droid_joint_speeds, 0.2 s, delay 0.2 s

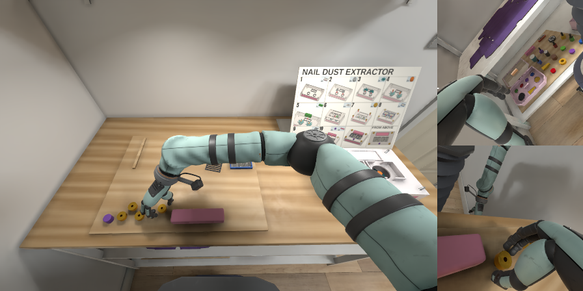R joints 90 13 -80 82 125 -64 -33, 354 167 828, 0 0 -100, -60 80 0, 34, tips 12 16 104, 20 63 105, 5 63 105. L joints -37 25 -17 82 39 9 -22, 70 332 469, 0 0 -100, -100 0 0, 81, tips 13 10 103, 18 -89 104, 3 -89 105. Torso joints 192. Base. Head 0 38. Camera 175 2 1309, 66 0 -75, 0 -100 0

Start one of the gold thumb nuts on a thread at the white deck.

[0.00, 0.00, 0.00, 0.00, 0.00, 0.00, 0.00, 0.69, 0.000, 0.000, 0.000, 0.000, 0.000, 0.000, 0.000, 0.000, 0.000, 0.00, 0.00, 0.00, 0.00, 0.00, 0.00, 0.00, 0.00, 0.000, 0.000, 0.000, 0.000, 0.000, 0.000, 0.000, 0.000, 0.000, 0.000, 0.000, 0.000, 0.00, 0.00, 0.00]
